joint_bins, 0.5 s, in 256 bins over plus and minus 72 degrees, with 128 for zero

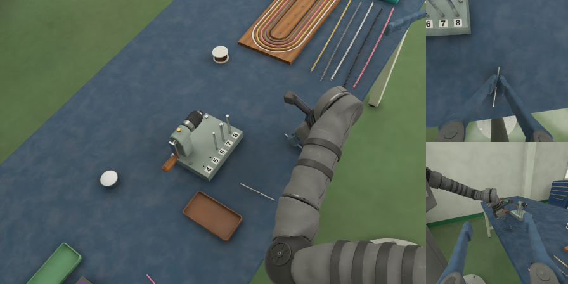R joints -15 28 33 128 -92 97 -90, 355 -243 231, 33 94 -7, 94 -32 9, 124. L joints 59 22 -79 109 73 -107 -79, 517 0 21, 41 -10 -91, -25 -97 0, 0. Camera 280 534 918, 40 -38 -83, -81 -57 -12

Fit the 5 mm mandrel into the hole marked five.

128 128 128 128 128 128 128 255 129 125 129 119 126 134 121 0
